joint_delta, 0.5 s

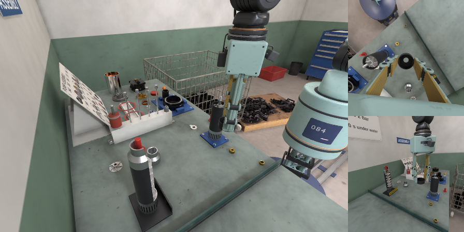R joints 26 29 110 1 40 37, 659 -308 203, 2 0 -100, 90 44 2, 57. Torso joints 144. Base. Camera 1116 -163 508, -64 -53 -55, -63 78 -1

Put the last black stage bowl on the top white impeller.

R562444510495553244494 B500500500
